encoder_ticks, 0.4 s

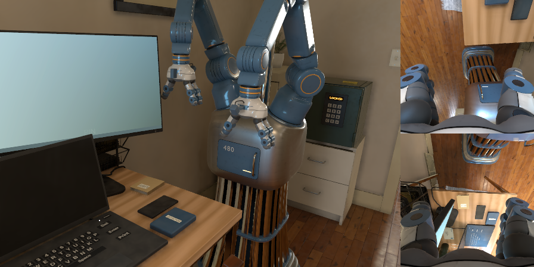R joints 5 7 17 129 -28 52 -59, 342 -163 300, 0 0 -100, 0 100 0, 115, tips 0 -72 116, 15 70 117, -15 70 117. L joints -45 34 -46 115 6 41 89, 424 143 238, 0 0 -100, 0 -100 0, 115, tips 0 72 116, 15 -71 117, -15 -71 117. Torso joints 181. Camera 1251 526 519, -80 -52 -30, -56 83 4
2104,2133,2240,3512,1730,2640,1376,115,0,-72,116,15,70,117,-15,70,117,1534,2437,1519,3361,2117,2516,3063,115,0,72,116,15,-71,117,-15,-71,117,181

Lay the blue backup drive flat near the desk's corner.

2122,2104,2230,3535,1737,2632,1343,115,0,-72,116,15,70,117,-15,70,117,1558,2471,1542,3325,2135,2518,3058,101,0,60,116,15,-58,117,-15,-58,117,181
